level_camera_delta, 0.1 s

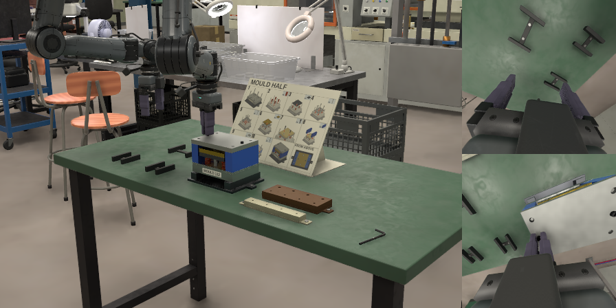R -82 471 1830, 0 100 0, 62 0 -79, 8. L -284 452 2073, 0 100 0, -37 0 -93, 94. Base. Camera 622, -1 29 96, 100 2 0

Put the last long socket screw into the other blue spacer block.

R500501500500500500515 L500500500
